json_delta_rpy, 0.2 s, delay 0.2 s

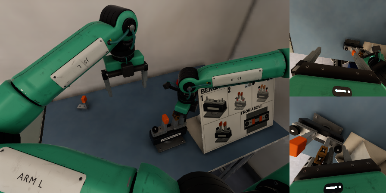R 458 236 122, -3 -7 -100, 92 -39 0, 30. L 409 456 317, 0 -1 -100, 50 -87 1, 110. Base. Camera 40 334 648, 71 12 -70, 15 -99 -2

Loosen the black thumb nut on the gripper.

{"right": {"grip": 0.00}}
